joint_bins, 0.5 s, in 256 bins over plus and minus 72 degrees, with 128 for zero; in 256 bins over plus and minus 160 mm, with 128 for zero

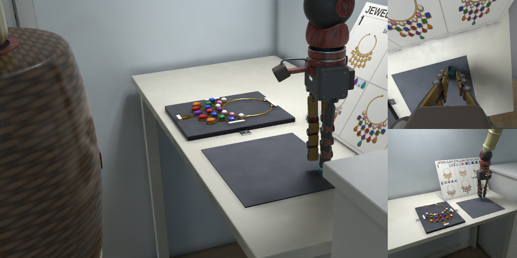R joints 2 43 36 77 0 23 20, 622 -22 825, 1 0 -100, -37 -93 0, 21. Torso joints 373. Camera 57 -674 1246, 39 83 -39, 90 -44 -6

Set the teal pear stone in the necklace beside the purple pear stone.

128 131 128 126 128 127 129 40 128
